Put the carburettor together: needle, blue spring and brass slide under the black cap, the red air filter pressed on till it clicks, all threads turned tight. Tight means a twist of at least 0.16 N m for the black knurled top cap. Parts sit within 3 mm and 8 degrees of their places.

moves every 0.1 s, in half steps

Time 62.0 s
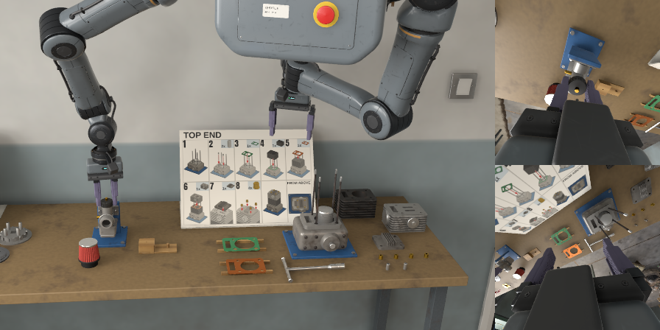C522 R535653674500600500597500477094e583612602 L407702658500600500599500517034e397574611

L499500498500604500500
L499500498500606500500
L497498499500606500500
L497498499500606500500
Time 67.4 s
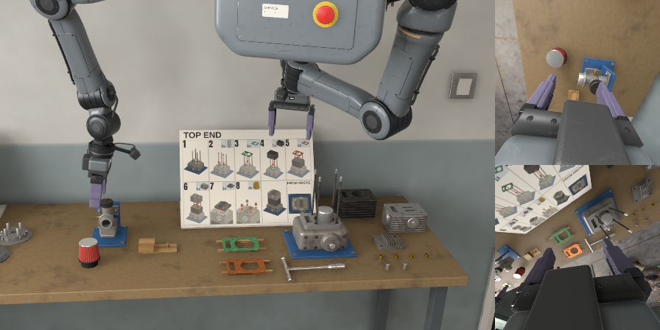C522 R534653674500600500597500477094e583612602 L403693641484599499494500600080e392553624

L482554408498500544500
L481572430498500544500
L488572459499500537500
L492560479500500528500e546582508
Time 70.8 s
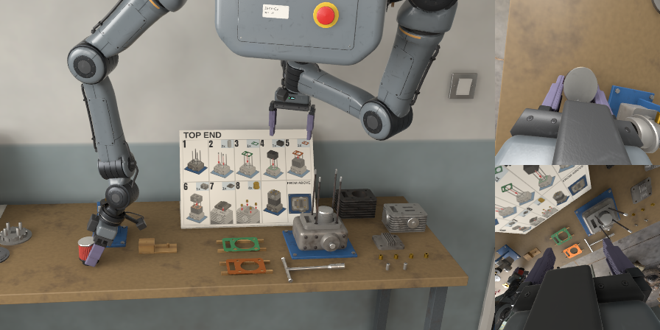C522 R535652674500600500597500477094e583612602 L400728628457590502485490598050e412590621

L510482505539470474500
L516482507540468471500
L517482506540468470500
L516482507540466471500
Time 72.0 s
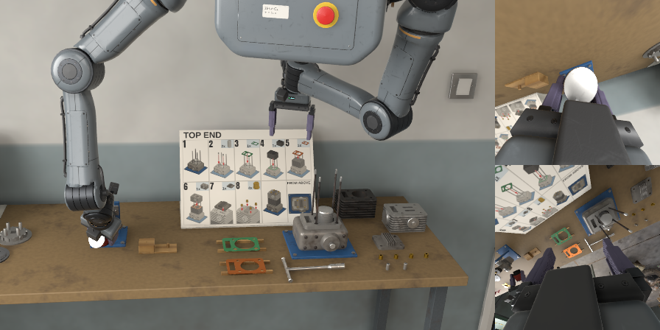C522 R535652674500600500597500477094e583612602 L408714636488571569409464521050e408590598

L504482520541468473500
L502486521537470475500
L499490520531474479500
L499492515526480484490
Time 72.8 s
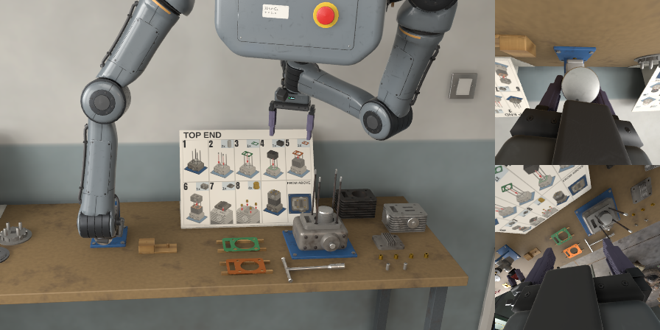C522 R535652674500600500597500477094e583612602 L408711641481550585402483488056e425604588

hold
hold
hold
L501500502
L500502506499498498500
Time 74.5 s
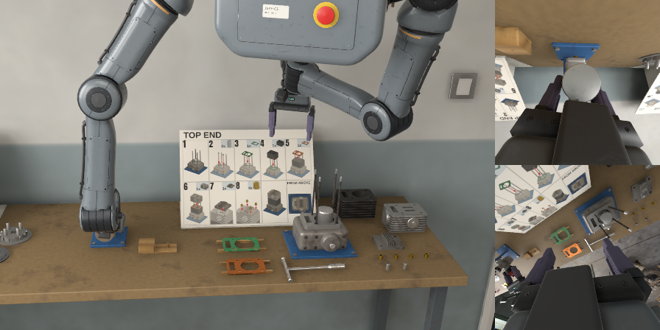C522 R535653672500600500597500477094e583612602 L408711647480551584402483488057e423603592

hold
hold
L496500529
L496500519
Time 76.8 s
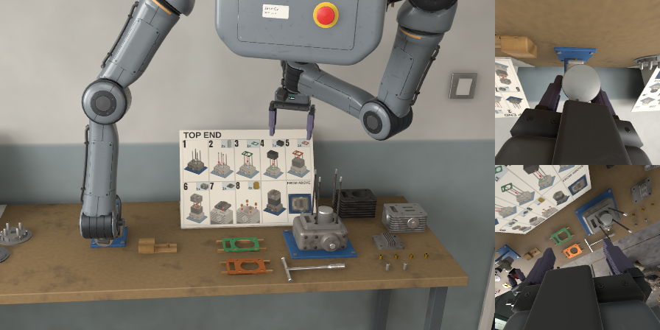C522 R535653674500600500597500477094e583612602 L409711641480550585402483487057e426604587

L499500503491500499500
L500500504482500498500
L495498508
L498500511
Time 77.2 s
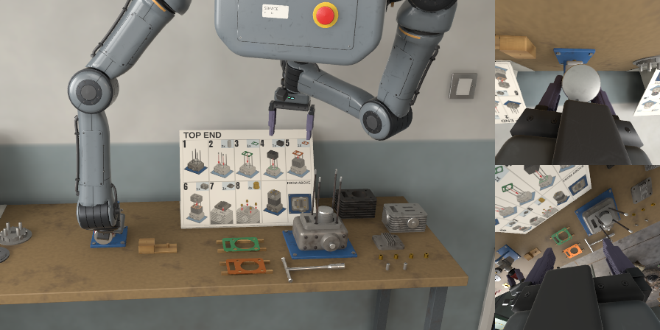C522 R534652674500600500597500477094e583612602 L408711642481556580402483488057e418599591

L502500512
L498498516
L496498517
L498500518
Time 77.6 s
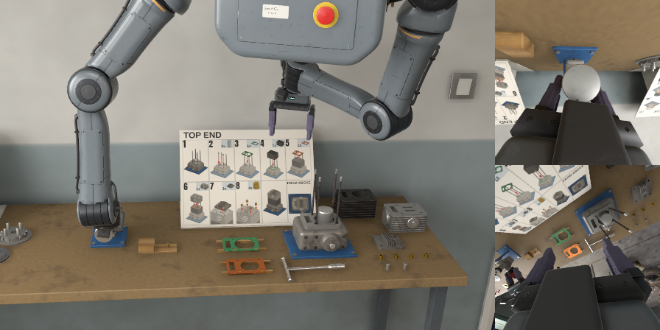C522 R535653674500600500597500477094e583612602 L408711645481556580402483489057e418599592

L498502522
L499502524
L498502522
L497502531500500500500
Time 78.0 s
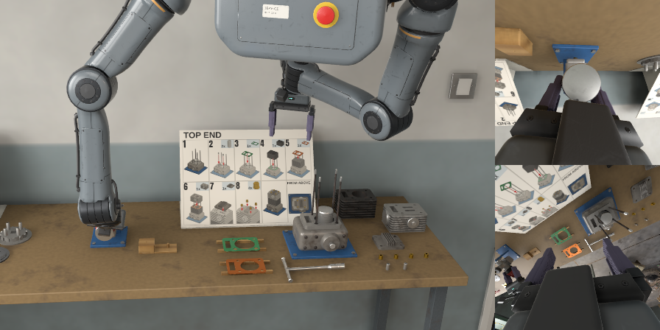C522 R535653673500600500597500477094e583612602 L408711647480557580402483488057e417598593

L495504536
L494504541
L494504541
hold
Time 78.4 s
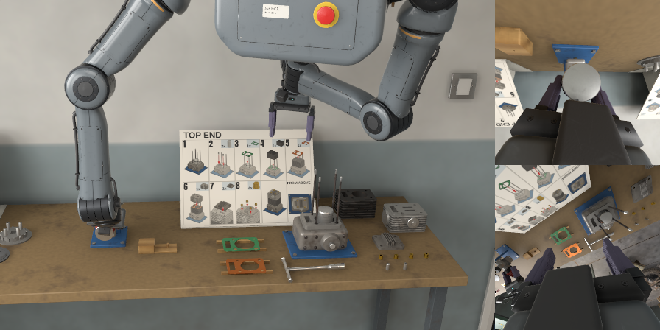C522 R535653672500600500597500477094e583612602 L408711647481558579402483489057e416597594

hold
L496502529
L498502516
L500500504
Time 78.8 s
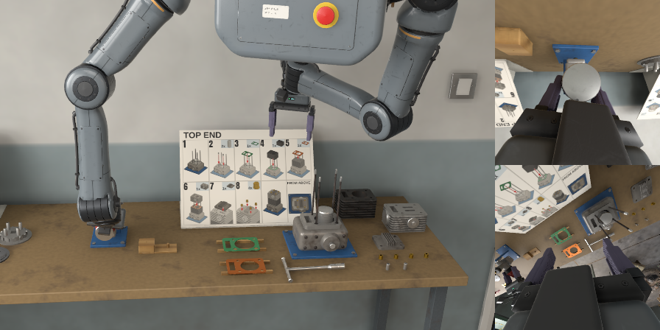C522 R535653673500600500597500477094e583612602 L408711647481558579402483489057e416598594

L500500496
L501500491
L502500489
hold
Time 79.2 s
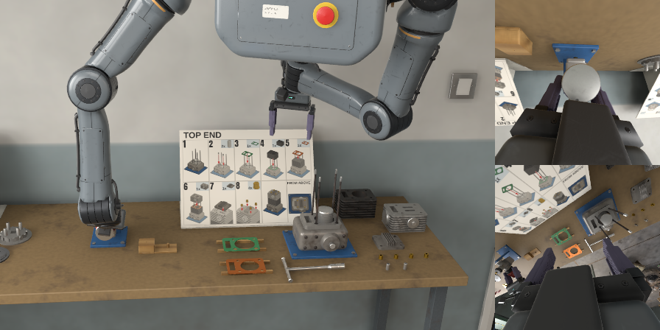C522 R535652674500600500597500477094e583612602 L408711647481556580402483488057e417599593

hold
L502500495
L500500500498500501519
hold
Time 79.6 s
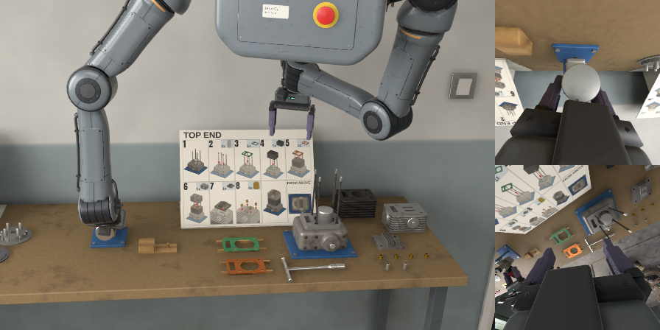C522 R535652674500600500597500477094e583612602 L408711647481557580402483488057e417598593

hold
hold
hold
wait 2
L500500500
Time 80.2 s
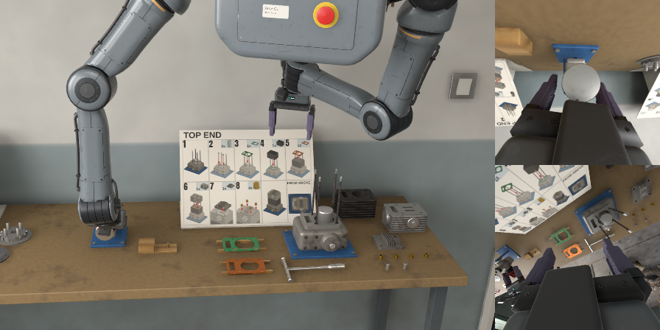C522 R535652674500600500597500477094e583612602 L408711647480557580402483488076e417598593

hold
hold
L501498497
L503492486
L506480472
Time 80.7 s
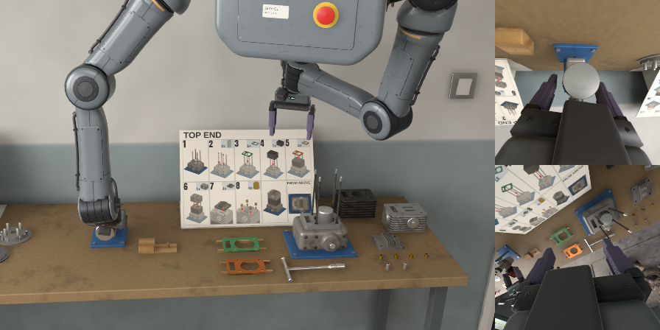C522 R535652674500600500597500477094e583612602 L408710645480557580402483488076e416597593

L511464451
L514448432
L517436427
L516432431
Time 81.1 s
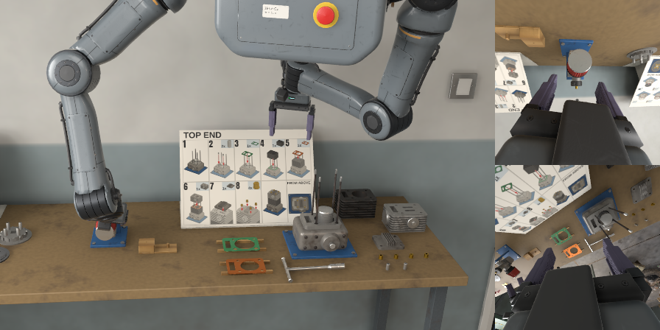C522 R535653674500600500597500477094e583612602 L412697630480557579402483488076e409590588

L513438450e474460465
L507448469e479462463
L504466483e486476475
L502484495e495490487
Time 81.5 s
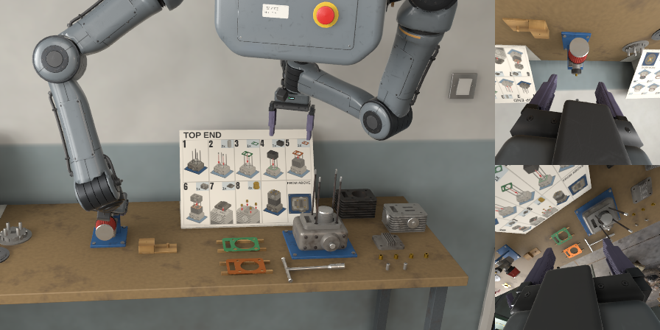C522 R535653673500600500597500477094e583612602 L413688624480557580402483488076e403581582

L502494499e500496494
hold
hold
hold
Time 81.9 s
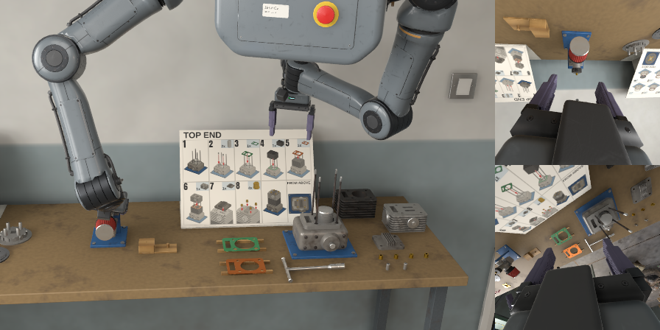C522 R535653674500600500597500477094e583612602 L414688624480557580402483488076e403581582

hold
hold
hold
hold
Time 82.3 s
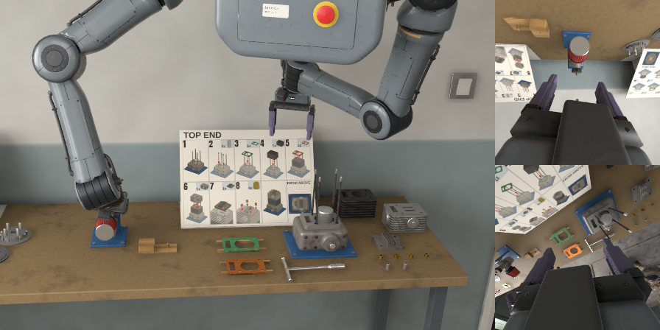C522 R535653674500600500597500477094e583612602 L414688624480557580402483488076e403581582

done
